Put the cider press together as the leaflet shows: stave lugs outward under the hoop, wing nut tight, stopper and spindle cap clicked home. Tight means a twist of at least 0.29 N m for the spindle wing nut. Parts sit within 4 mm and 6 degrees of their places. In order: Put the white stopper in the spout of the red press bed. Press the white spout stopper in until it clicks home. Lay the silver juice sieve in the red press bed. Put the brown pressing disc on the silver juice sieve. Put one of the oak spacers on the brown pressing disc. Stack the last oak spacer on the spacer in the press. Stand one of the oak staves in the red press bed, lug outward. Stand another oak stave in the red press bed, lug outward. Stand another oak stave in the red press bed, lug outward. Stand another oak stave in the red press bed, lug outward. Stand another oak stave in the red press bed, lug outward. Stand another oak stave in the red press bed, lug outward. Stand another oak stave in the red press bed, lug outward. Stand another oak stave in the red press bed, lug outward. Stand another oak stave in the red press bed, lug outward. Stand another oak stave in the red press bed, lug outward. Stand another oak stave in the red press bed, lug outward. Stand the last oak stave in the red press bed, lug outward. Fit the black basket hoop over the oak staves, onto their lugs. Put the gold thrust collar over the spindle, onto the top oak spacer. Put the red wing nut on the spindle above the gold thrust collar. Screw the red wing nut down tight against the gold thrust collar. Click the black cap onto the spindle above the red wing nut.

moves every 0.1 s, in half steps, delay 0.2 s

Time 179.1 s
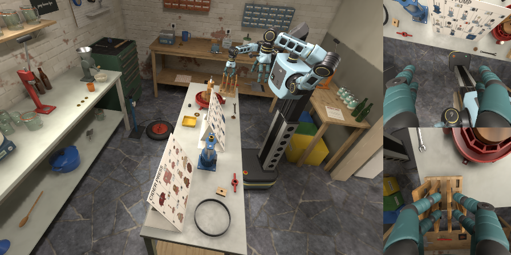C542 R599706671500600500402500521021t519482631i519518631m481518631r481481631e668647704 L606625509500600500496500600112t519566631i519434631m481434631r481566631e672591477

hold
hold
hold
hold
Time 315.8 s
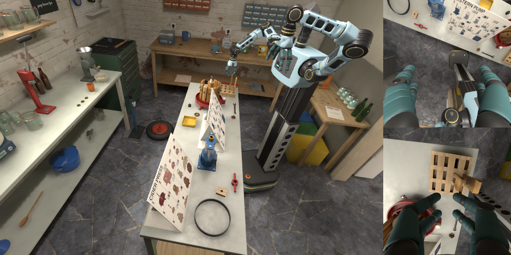C542 R603703676500600500600500496021t519481631i519518631m481518631r481481631e665607693 L616597489500600500480500598112t519566631i519434631m481434631r481566631e687563468

hold
hold
B500500499
B501504489
B502511472
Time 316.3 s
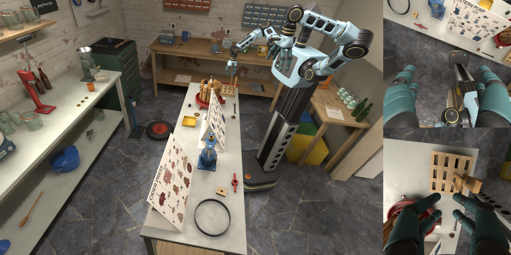C542 R603703676500600500600500496021t519481631i519518631m481518631r481481631e665607693 L616597489500600500480500598112t519566631i519434631m481434631r481566631e686563468

R503498497 B504517456
B504519449
B504517454
B503512469
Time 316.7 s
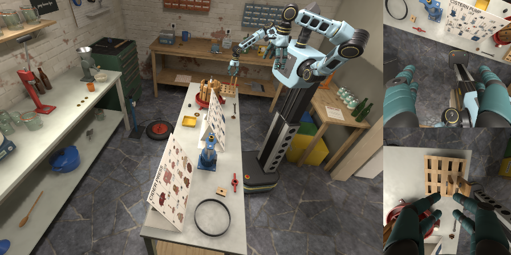C542 R613703679500600499599500486021t519481631i519518631m481518631r481481631e679607689 L609596492500600500489500599112t519566631i519434631m481434631r481566631e675563463

B501505487
hold
hold
hold
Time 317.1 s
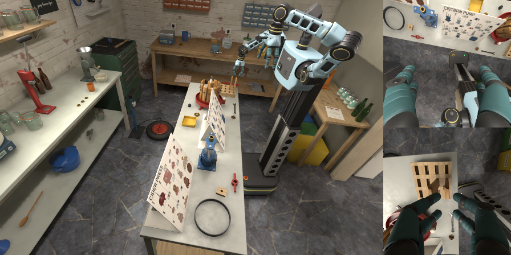C542 R621702679500600500598500479021t519481631i519518631m481518631r481481631e686607687 L603597493500600500497500600112t519566631i519434631m481434631r481566631e668563461

hold
hold
hold
hold
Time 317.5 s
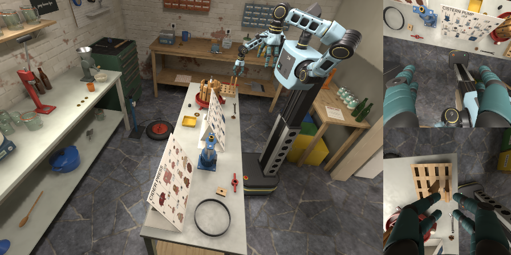C542 R621703681500600499598500479021t519481631i519518631m481518631r481481631e686607687 L603596495500600500497500600112t519566631i519434631m481434631r481566631e669563461

hold
hold
R507514496
R510526493502502499500
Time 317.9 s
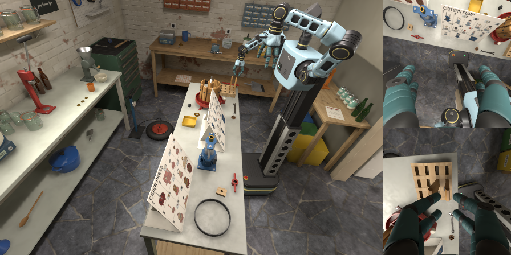C542 R621703680500600500598500479021t519481631i519518631m481518631r481481631e686607687 L603597494500600500497500600112t519566631i519434631m481434631r481566631e669563461

R507524492
hold
hold
hold
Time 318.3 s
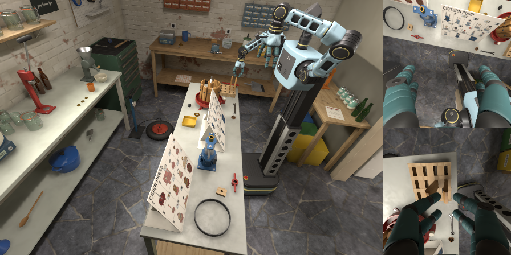C542 R622706680500600500598500478021t519481631i519518631m481518631r481481631e684607687 L603597494500600500497500600112t519566631i519434631m481434631r481566631e669563461

hold
hold
R504498498
hold
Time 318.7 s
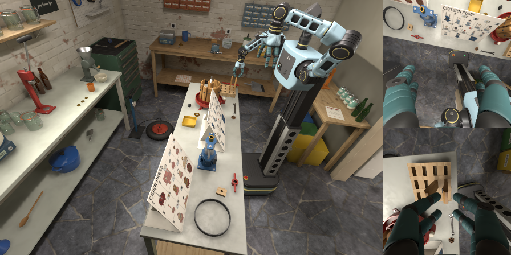C542 R622707679500600500598500478021t519481631i519518631m481518631r481481631e684607687 L603597494500600500497500600112t519566631i519434631m481434631r481566631e669563461

hold
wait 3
R504498498
hold
hold
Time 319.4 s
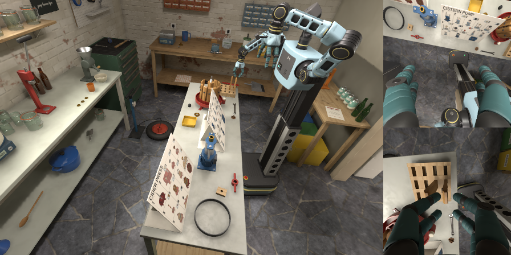C542 R622706679500600500598500478021t519481631i519518631m481518631r481481631e684607687 L603597494500600500497500600112t519566631i519434631m481434631r481566631e669563461

hold
R502514504498498501500
R499530507498496501500
R499542507
R500540504
R502526499501498502500
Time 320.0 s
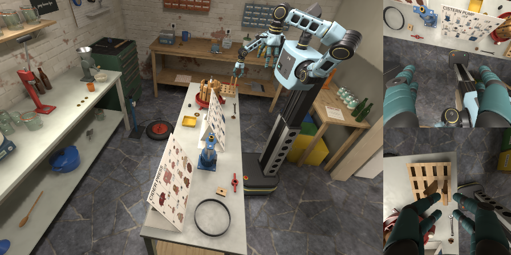C542 R622709680500600499598500479021t519481631i519518631m481518631r481481631e683608687 L603597494500600500497500600112t519566631i519434631m481434631r481566631e669563461

R504512498
hold
hold
hold
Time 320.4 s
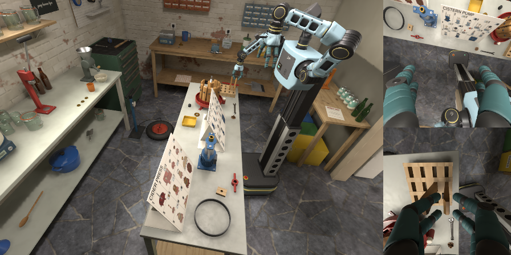C542 R622714681500600499598500480021t519481631i519518631m481518631r481481631e680610688 L603597494500600500497500600112t519566631i519434631m481434631r481566631e669563461

Rt500505500i500496500m500495500r500505500
hold
Rt500505500i500496500m500495500r500505500
R502498499t500506500i500496501m500495500r500505500
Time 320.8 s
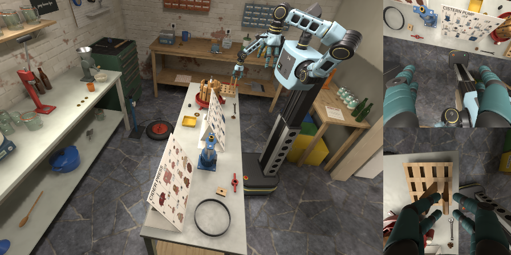C542 R622714681500600500598500480019t519482631i519518631m481518631r481482631e680610688 L603597494500600500497500600112t519566631i519434631m481434631r481566631e669563461

Rt500505500i500496501m500495500r500505500
Rt500506500i500495500m500499500r500505500
Rt500503498i500496498m500495498r500504498
Rt500505497i500490496m500490496r500509496
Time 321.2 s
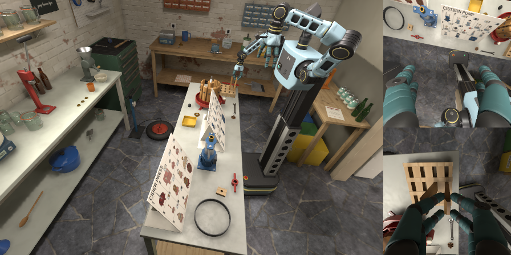C542 R622714681500600500598500480009t519489632i519514632m481513632r481487631e680610688 L603597494500600500497500600112t519566631i519434631m481434631r481566631e669563461

Rt500508496i500485493m500485493r500513494
hold
R504494498i500487494m500487494
R504476498
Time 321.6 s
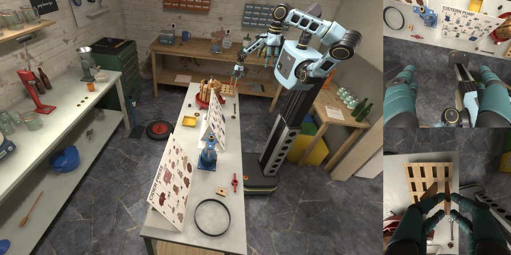C542 R622715681500600500598500480007t519490631i519512631m481512631r481489631e680610688 L603597494500600500497500600112t519566631i519434631m481434631r481566631e669563461

R504452498500502500500
R501418497500506500500
R501388497500514500500
R501360497500524500500e562468481
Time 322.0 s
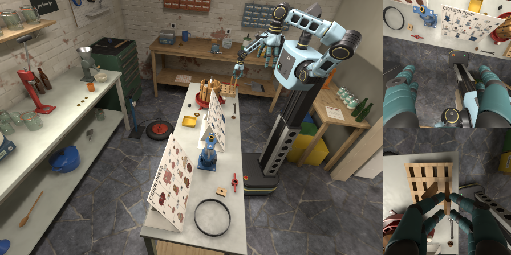C542 R622711681500600500598500480006t519490631i519512631m481511631r481489631e682609688 L603597494500600500497500600112t519566631i519434631m481434631r481566631e669563461

R501344497500532500500
R496336495499538498500
R483336493499540498500
R453350481499544498500
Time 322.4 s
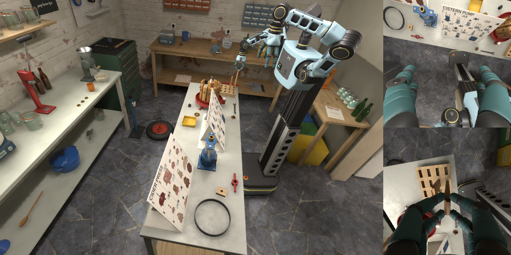C542 R622688681499600500595501468006t519490631i519512631m481511631r481489631e692602684 L603597494500600500497500600112t519566631i519434631m481434631r481566631e669563461

R417370467497548499500e426532527
R383408452498550501500e375560536
R359442444498548501500
R346472440500544500500
